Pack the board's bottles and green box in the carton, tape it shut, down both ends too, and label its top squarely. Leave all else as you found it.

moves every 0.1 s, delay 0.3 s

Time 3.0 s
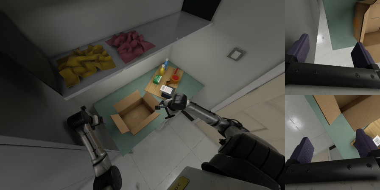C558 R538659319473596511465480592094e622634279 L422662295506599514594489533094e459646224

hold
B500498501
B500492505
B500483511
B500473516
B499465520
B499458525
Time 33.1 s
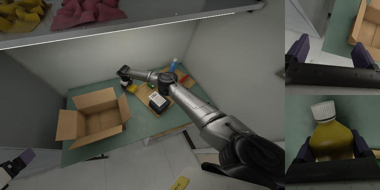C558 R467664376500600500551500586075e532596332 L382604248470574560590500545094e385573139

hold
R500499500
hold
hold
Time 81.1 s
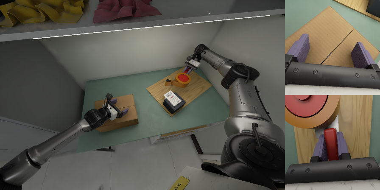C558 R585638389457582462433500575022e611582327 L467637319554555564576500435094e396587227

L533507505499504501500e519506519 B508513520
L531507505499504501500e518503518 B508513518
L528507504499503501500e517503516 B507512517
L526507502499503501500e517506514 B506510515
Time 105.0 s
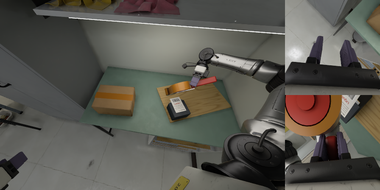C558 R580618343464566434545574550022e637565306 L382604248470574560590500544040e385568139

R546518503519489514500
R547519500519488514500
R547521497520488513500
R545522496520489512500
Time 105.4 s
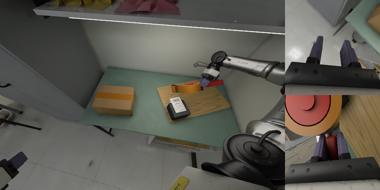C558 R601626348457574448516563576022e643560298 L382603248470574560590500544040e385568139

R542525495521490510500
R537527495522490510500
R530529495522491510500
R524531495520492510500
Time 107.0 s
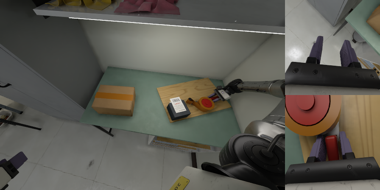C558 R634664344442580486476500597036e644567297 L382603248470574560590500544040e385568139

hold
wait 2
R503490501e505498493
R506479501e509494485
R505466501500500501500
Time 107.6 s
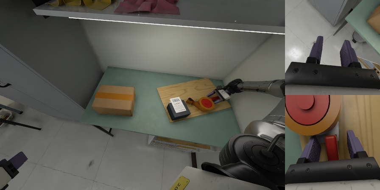C558 R634664344442580486476500597060e644567297 L382603248470574560590500544040e385568139

R500459504498499502490
R488464512493494506500
R476476521488490510500
R462491529483489508500
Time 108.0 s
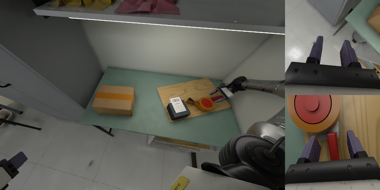C558 R635656344441580486476500597060e647565291 L382604248470574560590500544040e385568139

R454502530480489501500
R447509524480491493500
R443510516482492486500
R442509506485493481500
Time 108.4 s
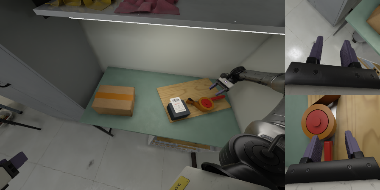C558 R627645352437570467465512593050e641567300 L382604248470574560590500544040e385568139

R442506500488493479500
R443503494490494478500
R443499490491493478500e477500518
R444496487493492477500e474497519
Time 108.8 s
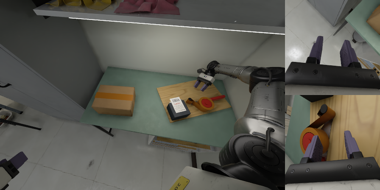C558 R601649359458568440460546580050e625575318 L382604248470574560590500544040e385568139

R445493485495492477500
R448491483496492478500
R452489482496491479500
R463490485497493483500
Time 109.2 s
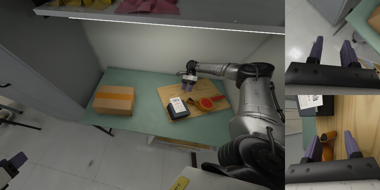C558 R579649355484569430469564570050e617575324 L382604248470574560590500544040e385568139

R475493490498495489500
R489497495499498495500
hold
R500500500
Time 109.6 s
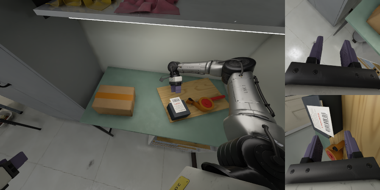C558 R560645348514566426482575564050e605576332 L382604248470574560590500544040e385568139

hold
hold
hold
R502505492
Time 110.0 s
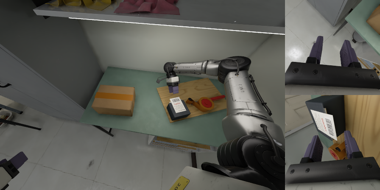C558 R557644347518565426485576563050e602576333 L382604248470574560590500544040e385568139

R504509484
R505512480
R505513480
R504512483e506501497
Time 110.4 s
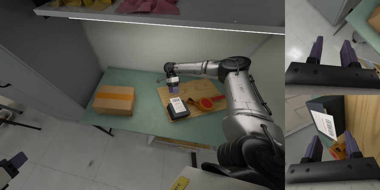C558 R557645346518565426485576563050e603576333 L382604248470574560590500544040e385568139

R504509486e503499499
R502505492e501499500
Re500501500
R500500500
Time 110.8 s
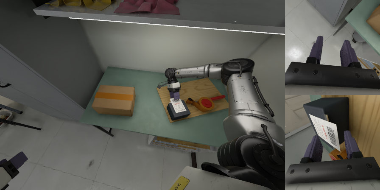C558 R559650338518565426485576563050e606577331 L382604248470574560590500544040e385568139

R500500500500500500460
R500500500500500500460
R500500500500500500460
R500500500500500500460
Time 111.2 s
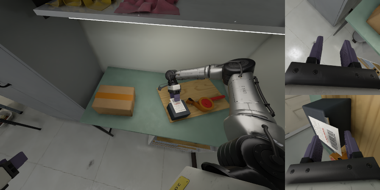C558 R559651336518565426485576563050e607577331 L382604248470574560590500544040e385568139

R500500500500500500462
hold
hold
hold
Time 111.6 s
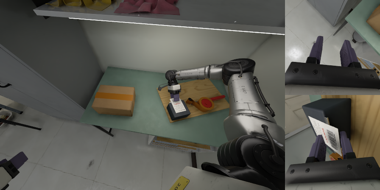C558 R559651336518565426485576563030e607577331 L382604248470574560590500544040e385568139

hold
hold
R501507496501500500500
hold
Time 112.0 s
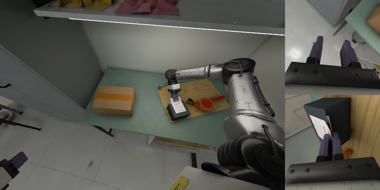C557 R559650336518564425485577562005e607576330 L382604248470574560590500544040e385568139

hold
R501506496
R501503495
R501502495
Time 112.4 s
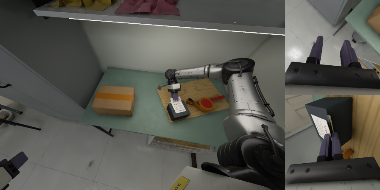C558 R559649336518563424485578561004e606577331 L382604248470574560590500544040e385568139

R501501496
R501501497
R501500497
hold
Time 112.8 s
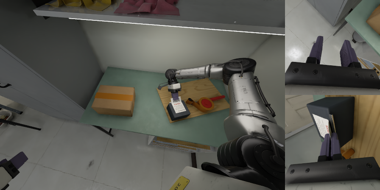C558 R559648336518563424485578561001e607576330 L382604248470574560590500544040e385568139

R501499498
R500492501
R499482503
R499474507
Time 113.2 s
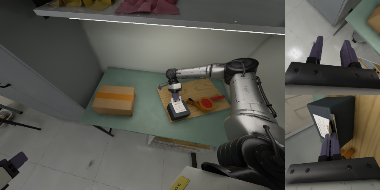C558 R559648336518564426485577563000e608576330 L382604248470574560590500544040e385568139

R498469508
R499462504
R500458500
R501464499
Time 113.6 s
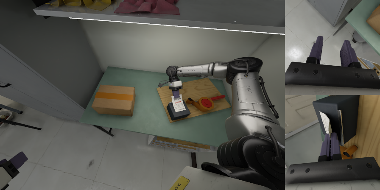C558 R559640337518564426485576563000e610573329 L382604248470574560590500544040e385568139

R500474499
R500487499
hold
hold
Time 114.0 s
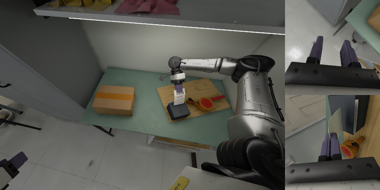C558 R559625338518565426485576563000e614570327 L382604248470574560590500544040e385568139

hold
hold
R490498494501505501500
R479495488503510502500
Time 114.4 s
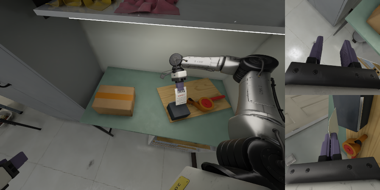C558 R559622338518564426485576563000e615569327 L382604248470574560590500544040e385568139

R467492482506516504500
R460491478507521505500e508494495 Le499500500
R458491478508523505500
R459492480508523505500
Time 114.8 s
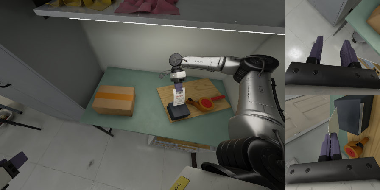C558 R555621335512566426488575565000e615569326 L382604248470574560590500544040e385568139

R461493483509523504500
R463494486509524503500
R466496488508524502500
R467496491508524501500
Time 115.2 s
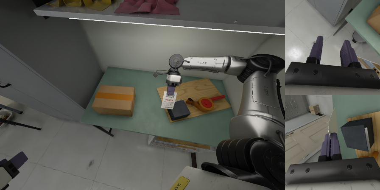C558 R538617326485574434505567574000e618567324 L382604248470574560590500544040e385568139

R468496493506524500500
R468495495504525500500
R465494498501525500500e484493510
R460493500498524501500e478492514
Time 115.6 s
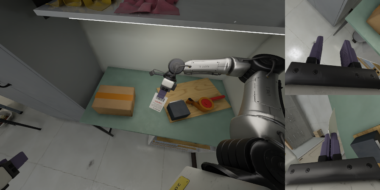C558 R521615321462581456533557575000e617566325 L382604248470574560590500544040e385568139

R454494503496524503500e470494517
R450496506494524504500e464494518
R445497511493524505500
R443500515493523506500
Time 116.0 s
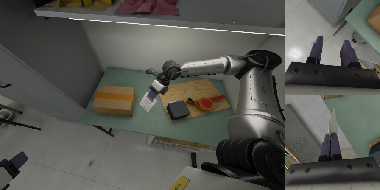C558 R508613320451582470555556562000e611564329 L382604248470574560590500544040e385568139

R441503518494523506500
R440506521494523507500
R440508524495522507500e450505511
R442509525495521507500e450510508
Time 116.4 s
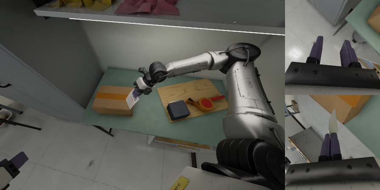C558 R485612324437575482568565534000e595563336 L382604248470574560590500544040e385568139

R448512524496519506500e454516505
R458516521497516505500e463522502 Le501502500
R478523513499510503500e480523500
R498529506500505502500e496521499
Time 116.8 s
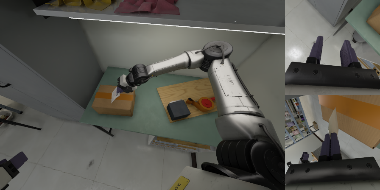C558 R460615333427568497568573506000e573564341 L382604248470574560590500544040e385568139

R511530502
R516526500
R513521499
R510519500
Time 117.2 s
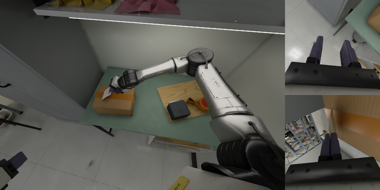C558 R449623338424564507564577494000e563573341 L382603248470574560590500544040e385568139

R507518499
R506515499500500500516
hold
R502501500
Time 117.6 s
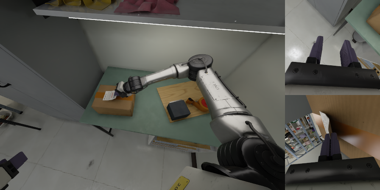C558 R455633338424564507564577494000e568580341 L382603248470574560590500544040e385568139

R502498500
hold
hold
hold
